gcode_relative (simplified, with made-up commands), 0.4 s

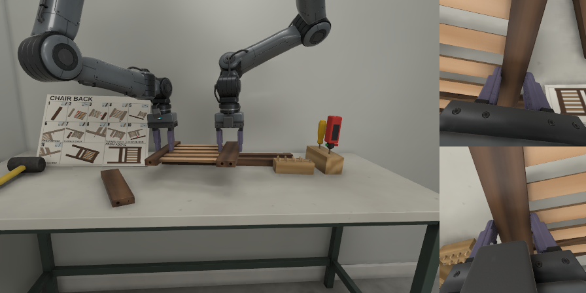R 250 -101 121, 0 -7 -100, 0 100 -7, 59. L 250 138 106, 0 -7 -100, 0 100 -7, 39. Base. Camera -619 -189 349, 96 14 -25, 15 -99 4

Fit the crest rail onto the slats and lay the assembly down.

T1 G91 G1 X0.0 Y0.0 Z0.0 A0.0 B0.0 C0.0 S49.3
T2 G91 G1 X0.0 Y0.0 Z0.0 A0.0 B0.0 C0.0 S0.0
M100 (base) 9.4 -13.2 -2.6
